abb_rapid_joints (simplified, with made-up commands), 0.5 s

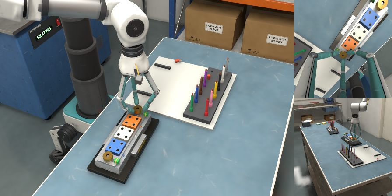R joints 60 62 -89 109 68 -71 -138, 486 -336 79, 0 0 -100, -99 -15 0, 31, tips 0 -22 199, 19 11 200, -19 11 200. Torso joints 513. Base. Camera 868 -935 754, -37 64 -67, 89 46 -5
MoveAbsJ [59.9,62.3,-88.6,109.4,67.5,-71.5,-138.0], v10, fine, tool0;
g_MoveTo 30.6;
Set_thumb [0.0,-21.6,199.4];
Set_index [18.8,10.7,200.1];
Set_middle [-19.1,10.5,199.5];
Set_torso [512.5];
Set_base [0.0,0.0,0.0];

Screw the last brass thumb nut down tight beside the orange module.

MoveAbsJ [61.6,62.0,-91.4,108.9,67.9,-70.2,-162.7], v30, fine, tool0;
g_MoveTo 30.4;
Set_thumb [0.0,-21.1,198.9];
Set_index [18.9,10.7,200.0];
Set_middle [-19.2,10.5,199.5];
Set_base [0.0,0.1,0.0];
